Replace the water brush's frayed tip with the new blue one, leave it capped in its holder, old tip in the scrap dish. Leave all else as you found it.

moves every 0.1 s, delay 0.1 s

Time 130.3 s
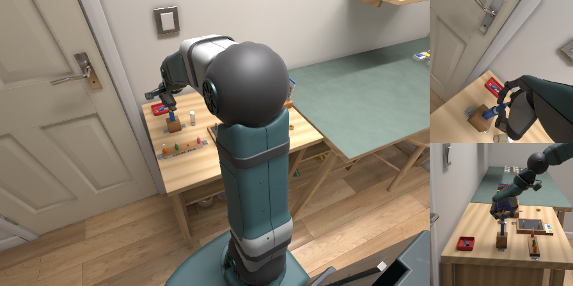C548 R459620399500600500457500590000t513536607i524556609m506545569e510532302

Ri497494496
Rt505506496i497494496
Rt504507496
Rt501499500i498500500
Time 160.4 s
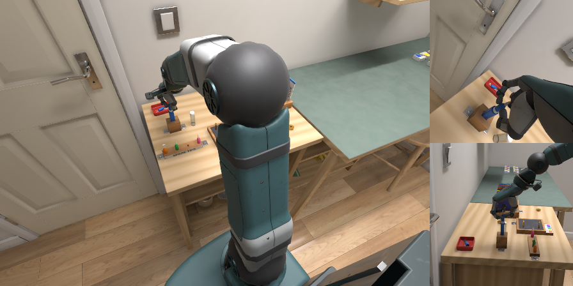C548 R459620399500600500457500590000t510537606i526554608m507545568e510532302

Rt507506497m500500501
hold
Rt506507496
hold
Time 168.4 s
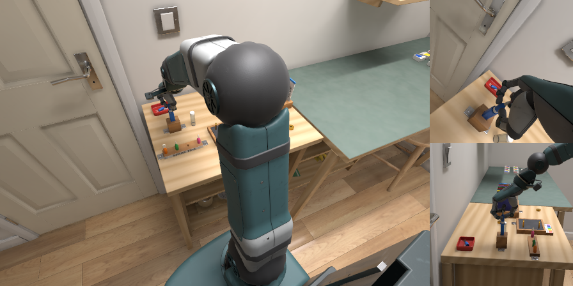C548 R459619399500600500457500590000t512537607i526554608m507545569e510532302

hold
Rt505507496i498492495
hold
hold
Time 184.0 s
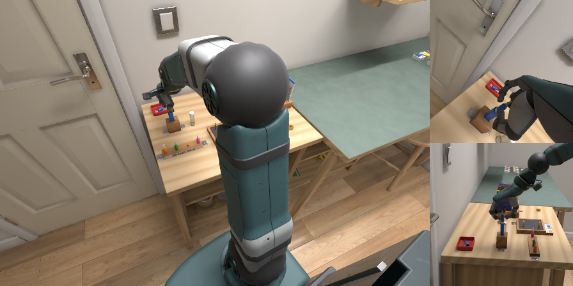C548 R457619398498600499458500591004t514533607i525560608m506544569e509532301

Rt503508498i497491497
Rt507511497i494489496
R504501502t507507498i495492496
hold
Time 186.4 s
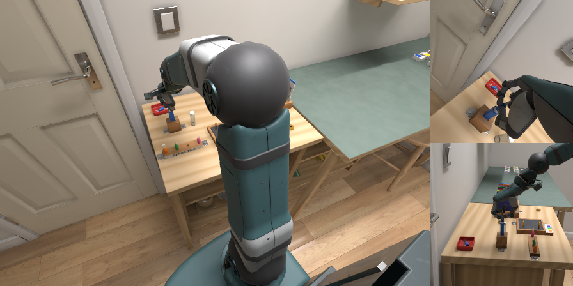C548 R458619399499600500458500591000t514539605i524551606m506544570e509532301

Rt505505497i498496497
Rt505505497
Ri498495497
Rt504505497
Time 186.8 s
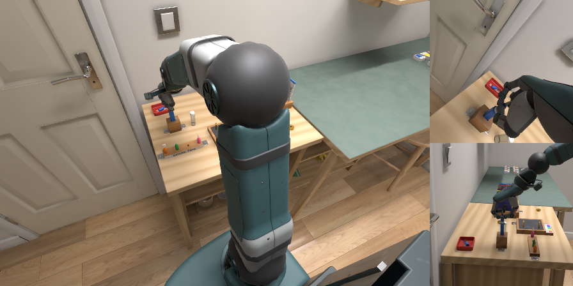C548 R459619399499600500458500591000t519539605i523552607m506544570e510532301

Rt503505497i498495497
hold
hold
Rt500492502i497507502
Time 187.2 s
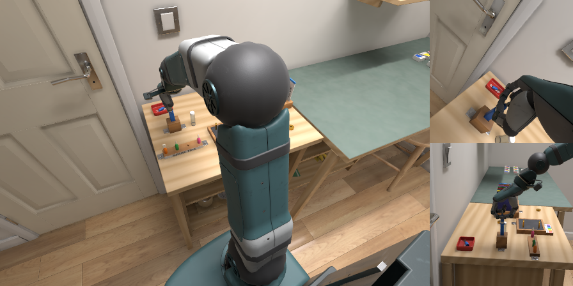C548 R458619398499600500458500591000t521541604i521552607m506544569e510532301

Rt501491502i497509502
Rt500491501i498509501
Rt496496500i502508501
Rt491499500i506505501
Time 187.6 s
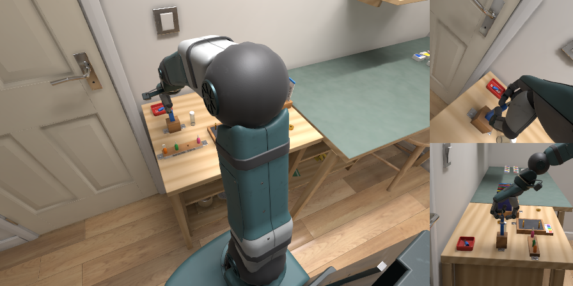C548 R457619398498600499458500591003t521532606i520555607m506545569e509532301

R507501504t489501501i508503502
Rt492502501i506499501
R504501502t498505499i501495499
Rt504509498i496490497
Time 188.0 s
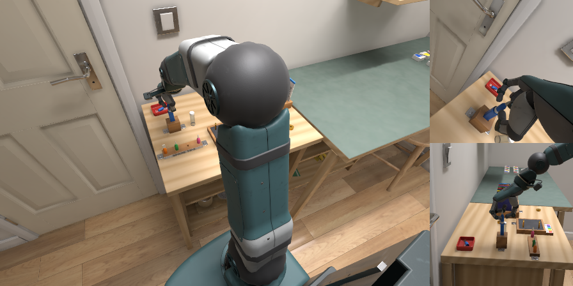C548 R458619399499600500458500591003t510533607i528558608m506544570e509532301

Rt507511496i494489495
R503501502t507507498
hold
Rt505505498
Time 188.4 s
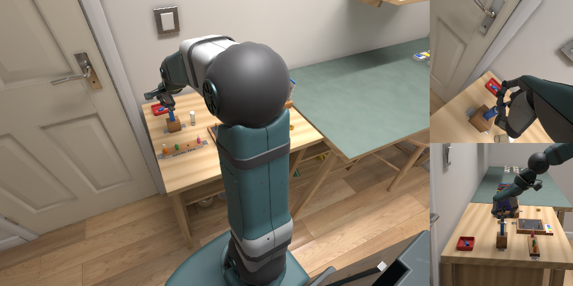C548 R459619399499600500458500591000t515539606i524550606m506544570e510532301

Ri497496497
Rt505505496
Ri497496497
R501501501t504505496i497496498
Rt503505497
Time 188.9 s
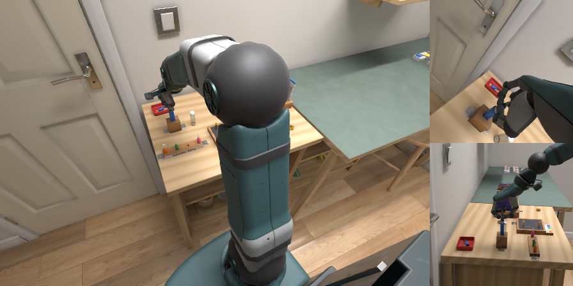C548 R459619399499600500458500591000t519539605i523551606m506544570e510532301

hold
Rt500493502i497506501
Rt501491502i497509502
Rt500492502i497509502
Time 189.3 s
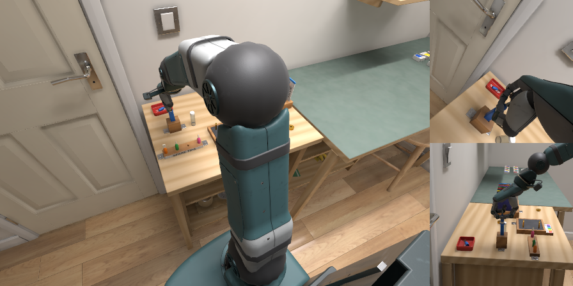C548 R458619398499600500458500591000t521540605i521552607m506544569e510532301

Rt497496501i500509502
Rt493499500i505507501
Rt490501500i508504502
R506502504t491501500i508501502
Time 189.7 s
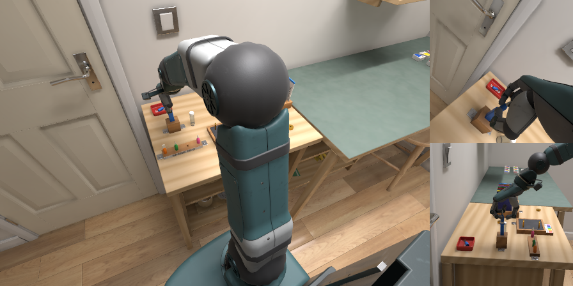C548 R457619398498600499458500591004t518532606i521557607m506545569e509532301

Rt496503500i503496500
Rt502507498i497492497
Rt506511497i494489495
Rt508508498i495491496
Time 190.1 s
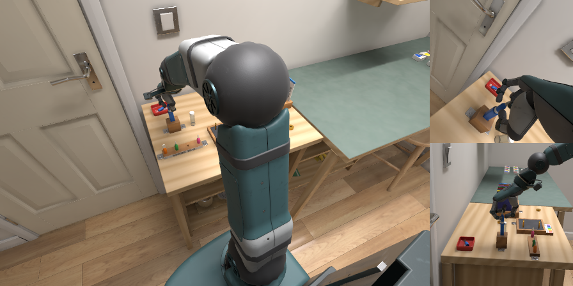C548 R458619399499600500458500591000t511536606i527556608m506544569e509532301

R503501501
Ri497496498
Rt503505497
hold
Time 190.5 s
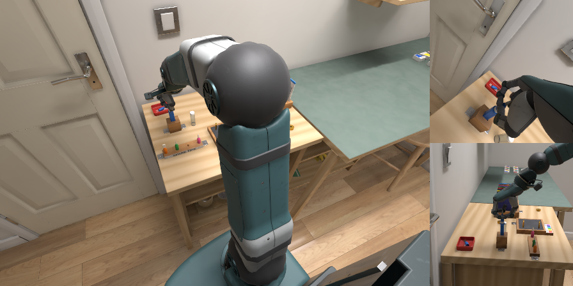C548 R459619399499600500458500591000t516539606i524550606m506544570e510531301

Rt503505496
Ri498496497
Rt503505496
Ri498496497
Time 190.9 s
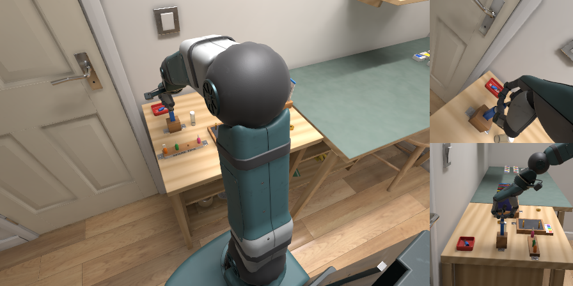C548 R459619399499600500458500591000t519540605i523551606m506544570e510531301

Rt499494502i499505502
Rt498493502i499508502
Rt498492502i500510502
Rt498495501i501508502
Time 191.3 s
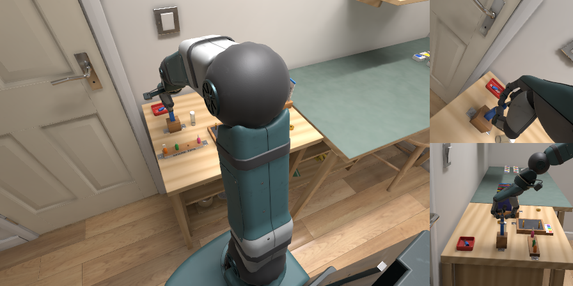C548 R458619398499600500458500591000t518536606i521553607m506544570e510531301

Rt496498500i504506502
Rt494500500i506504502
Rt493501500i506502502
Rt495502500i503498500
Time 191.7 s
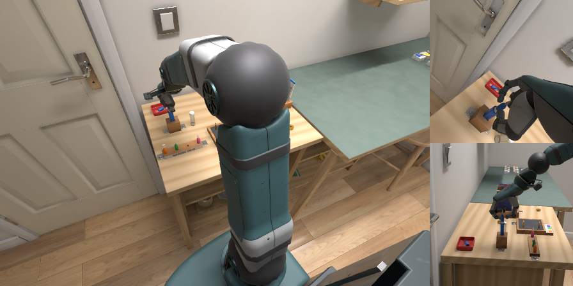C548 R458619399499600500458500591004t513532606i526559608m506544570e509532301

Rt500505499i498494498
R501500501t505510497i495490496
R501500501t507511496i494489495
Rt507507498i496493497
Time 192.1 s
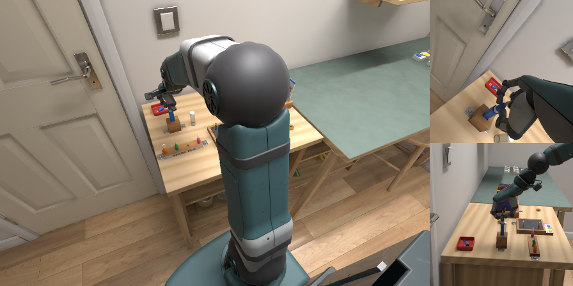C548 R459620399500600500458500591000t512538606i526553607m506544570e510532301

Ri496494497
Rt505505498
hold
hold
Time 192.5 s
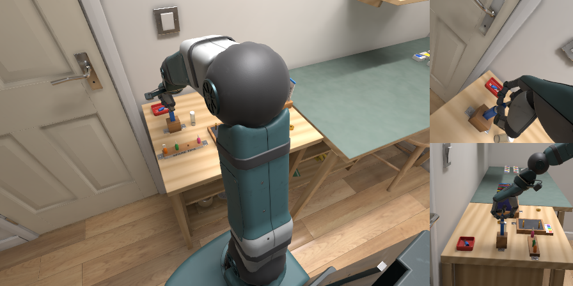C548 R459620399500600500458500591000t516539606i524553608m506544570e510532301

Ri498494496
hold
hold
Rt502505497
Rt500504497i498496497
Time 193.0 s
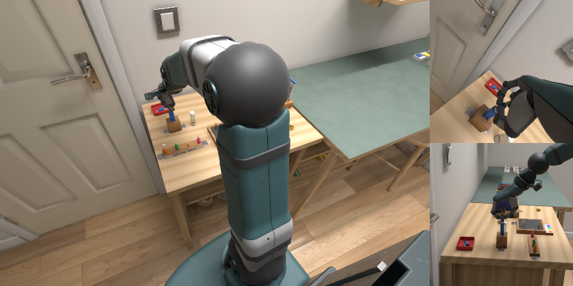C548 R459620399499600500458500591000t517539606i525552607m506544570e510532301

Rt496499499i500502499
Rt494495500i502507501
Rt495494500i502507501
Rt500495501i500506501
Rt504497500i496503500
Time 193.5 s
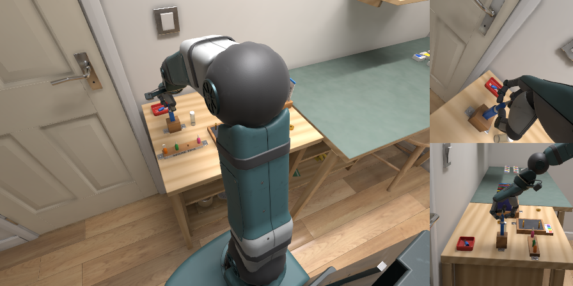C548 R459620399500600500458500591001t512535606i526558608m506544570e510532301

Rt506498500i494502500
Rt499500500i501500500
Rt499500500i500501500m500500501
Rt501499501i497502500m500500504
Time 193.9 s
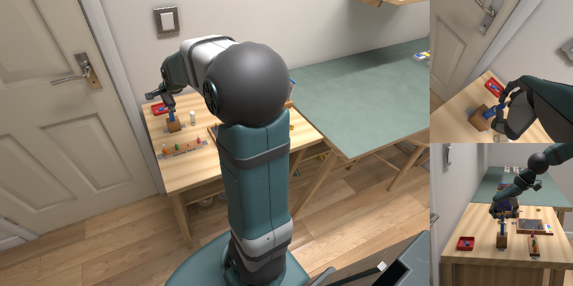C548 R459620399500600500458500591006t516532606i522561608m506544570e510532301

Rt503498500i494502499
R500500500499499499500t502495500i496505499
R500500500496497496500i498504500m500500501
R499501501493495493500i499503500
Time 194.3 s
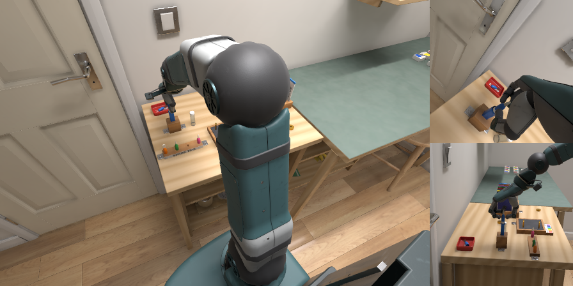C548 R459620399500600500457500591008t517531606i519563608m506544574e510532302

R499501501491493491500
R499501501490493491500
R499501501490492491500
R499501501491492492500
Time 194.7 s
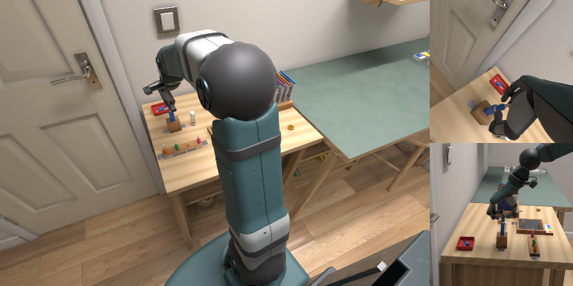C548 R459620399512599488450516585013t517527606i518567608m506544574e507534307

R499501500491493493500
R500500500492494494500
hold
R500500500
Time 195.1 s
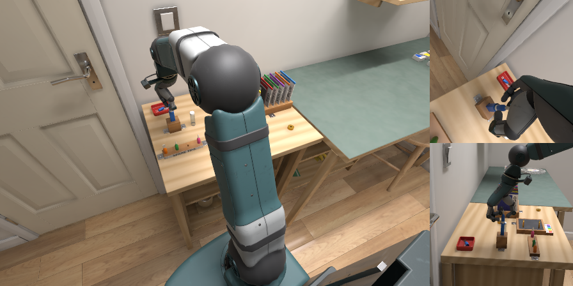C548 R460620399524595478445532577013t517527606i518567608m506544574e503538313

hold
Rt500505500i500495500
hold
Ri500495500
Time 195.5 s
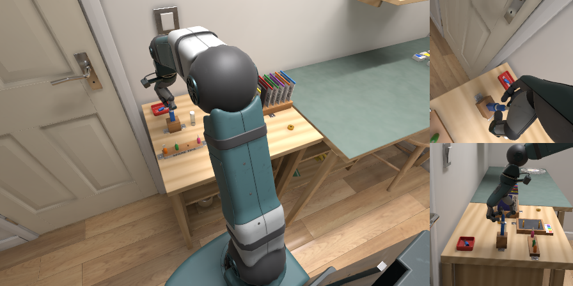C548 R460620399525594477444533576013t517527606i518567608m506544574e503538314

Ri501495500
Rt500501500i500495500
Rt500502500i500495500
Rt500500499i500499499
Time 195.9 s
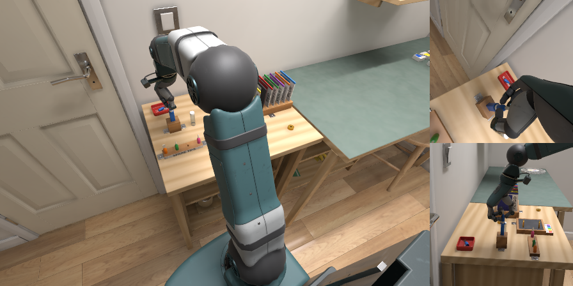C548 R460620399525594477444533576005t517532606i518560608m506544574e503538314

Rt501507496i501493495m500500498
Rt502513493i503488492m500500497
Rt502515492i503485491m500500497
R500500500500502501500m500500497
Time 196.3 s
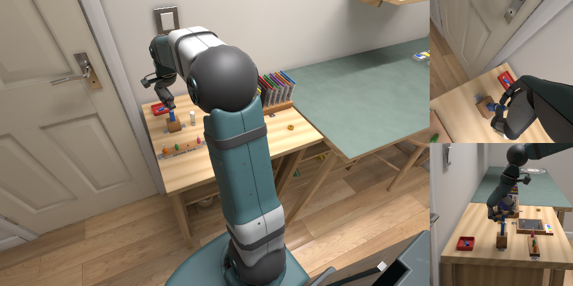C548 R460620399525594478444533576003t519534605i520559607m506544572e503538314

R501500500499507502500t500515492i501484491m500500497
R501500500498512503500m500500497
R501500500497515504500m500500497
R501500499497516504500
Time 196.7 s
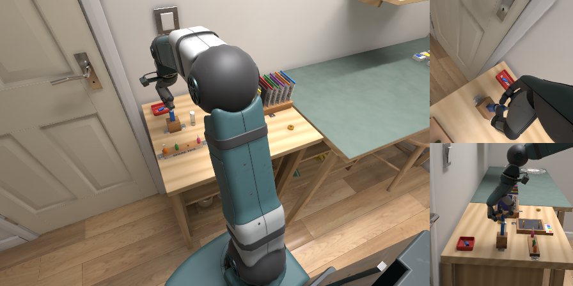C548 R459620399519595474452532582002t518534606i519559608m506544568e504538314

R502500499497516504500t502515492i503483490m500500497
R502500499498516504500
R502500500498517505500m500500497
R502501500497517505500t502515492
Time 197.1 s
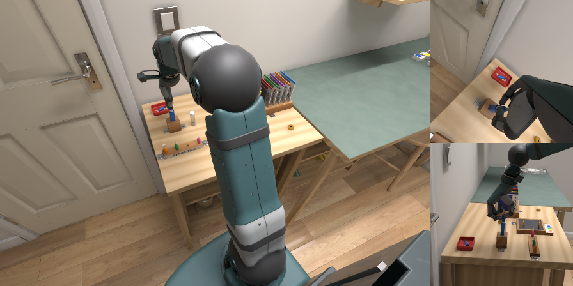C548 R459620398506595468470532590000t519536605i518557608m506544565e504537313

R502501499497516504500m500501498
R502500499497516504500t499512493i504484490
R503499499498517505500t498509495i503486491
R503500499498517505500i503487493
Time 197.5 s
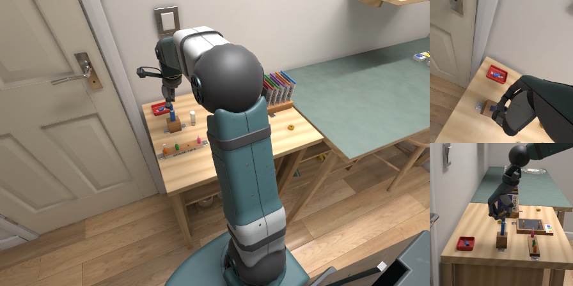C548 R459620398492593464490535593000t522542603i519552605m506545563e505537313

R503500499498516505500t499511494
R503500498498516505500i503486492
R503501498498515505500t499512493
R503501498498512504500i503486491
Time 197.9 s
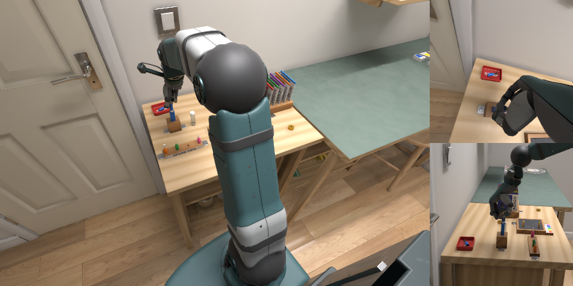C548 R459620398478591466509537593000t522542604i519551606m506545563e506536312

R502501498499507502500i503486491
Rt498513492
Rt499513492i503486490
hold
R501500500
hold
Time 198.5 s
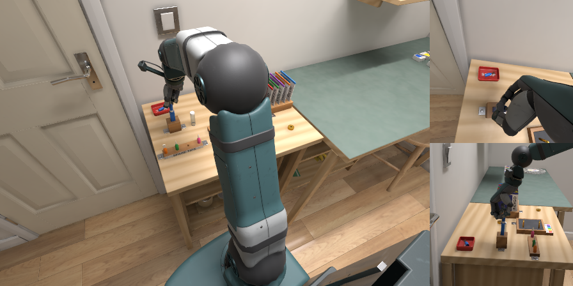C548 R458620399472590467516538591000t522542604i520551607m506545563e506536311

hold
R501500499t499514492
R501500500
Ri503485490
Rt499513491i503486490
hold
Rt499513491i503487490
Rt498507494i502494493m500500502
Rt497494500i500508499m500497504
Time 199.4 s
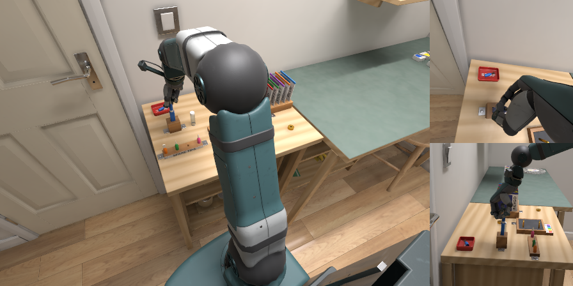C548 R458620399472590467516538591000t522542605i519550607m506545563e506536312

Rt496484501i498519501m500499509
Rt496483502i498519502m500500506
Rt496483503i498512501m500500506
Rt498493501m500500504
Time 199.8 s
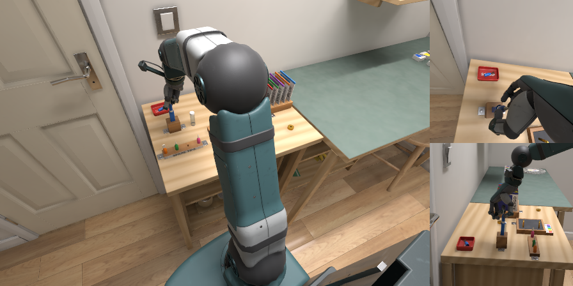C548 R458620399472590467516538591014t518527606i518568608m506543571e506536312

Rt500499500i500499500
Rt500503499
hold
Rt500502500
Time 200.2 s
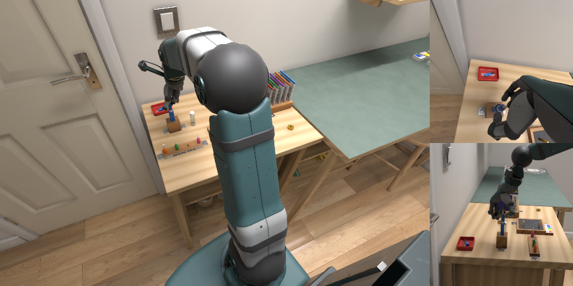C548 R458620399472590467516538591017t517524606i517569608m506543574e506536311

hold
hold
Rt500501500i500499500
Rt500503500i500496500
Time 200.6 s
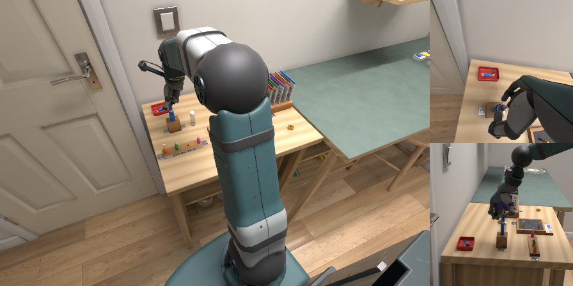C548 R458620399472590467516538591015t517526606i517569608m506543574e506536311

R500500499502496500500i500496499m500500499
R501501498505491499500i500498500m500501500
R501500498507488498500t501503499i501496498m500500499
R501500499508487498500t500501500i500500501m500500501
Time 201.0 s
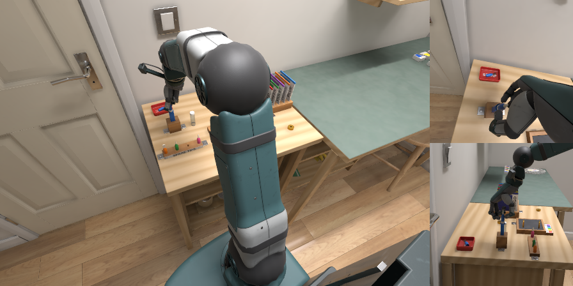C548 R459620398476592469509534594011t517528606i517565607m506544574e506536310

R500500500509486498500t500502499i500496499m500500499
R499500500509486498500t500499501i500501501m500500501
R500500500509486497500i500501500
R500500500509487497500
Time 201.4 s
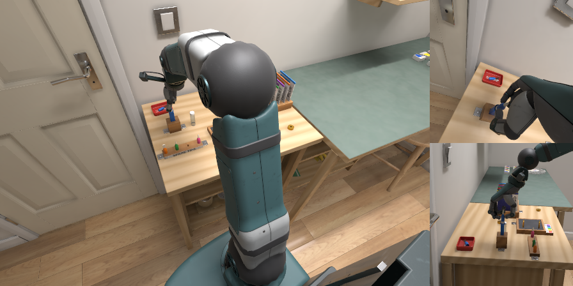C548 R459620399483596476493523597008t517530606i518563607m506543573e507534307

R500499500509487497500
R499499500509487496500
R499500500509487496500
R500500500509487496500
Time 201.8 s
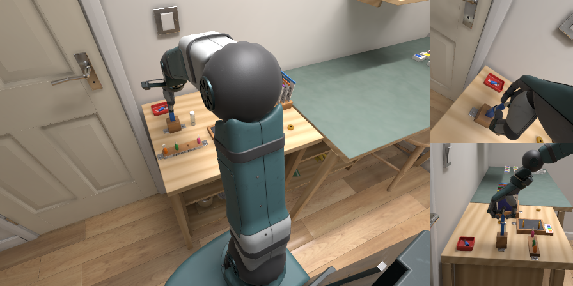C548 R459620399493599488473510596010t518529607i518565608m506543574e508533305

R500500500509488496500
R500500500508490496500
R500500500505494498500
R500500500
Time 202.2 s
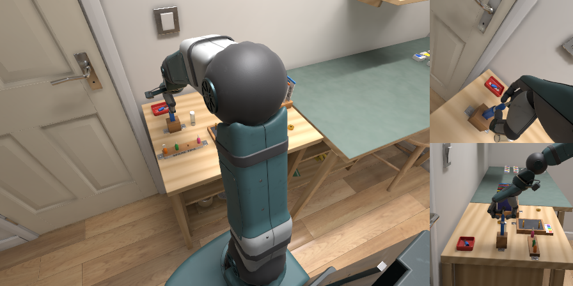C548 R459620400500600499458501591010t518529607i518565608m506543574e509532302

hold
R500500500500500500500
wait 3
Rt500505500i500495500
hold
hold
